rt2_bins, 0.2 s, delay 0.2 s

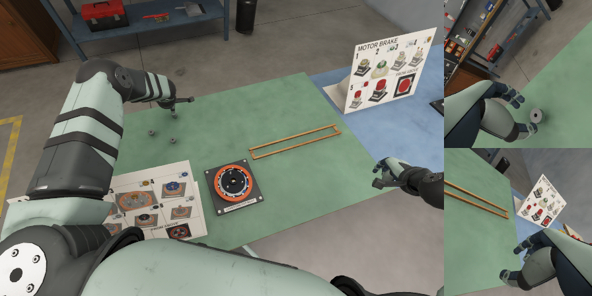R 421 -382 172, 1 0 -100, 98 -18 1, 20, tips 12 16 104, 13 62 105, 5 36 62, -8 34 55. L 630 344 55, 0 0 -100, -80 -60 0, 36, tips 13 -15 105, 20 -63 105, 5 -64 105, -8 -34 55. Base. Head 12 60. Camera 120 13 715, 49 10 -87, 21 -98 0

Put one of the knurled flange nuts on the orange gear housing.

0 128 128 128 128 128 128 190 128 128 128 128 128 128 128 128 128 128 128 128 128 127 119 128 128 128 139 128 128 128 128 128 128 128 128 128 128 128 128 128 128 128 128 128
